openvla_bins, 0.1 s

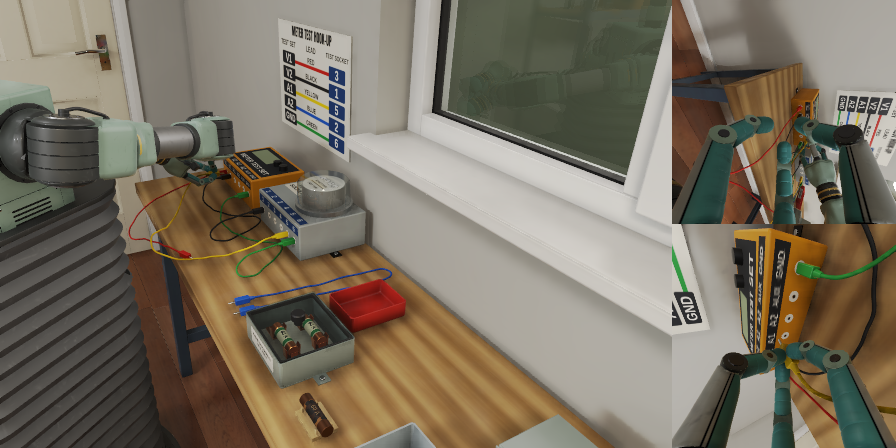R -345 -147 1498, 62 21 75, -66 66 36, 4, tips 0 -6 143, 13 4 145, -10 4 145. L -657 -208 1558, 82 20 54, 15 -98 13, 28, tips 0 22 146, 19 -11 146, -19 -11 147. Base. Camera 1397, 0 -89 -45

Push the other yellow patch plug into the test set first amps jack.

132 132 136 128 129 127 9 128 128 128 128 128 128 128 128 128 128 128 128 128 128 128 50 128 128 128 128 128 128 128 128 128 128 128 128
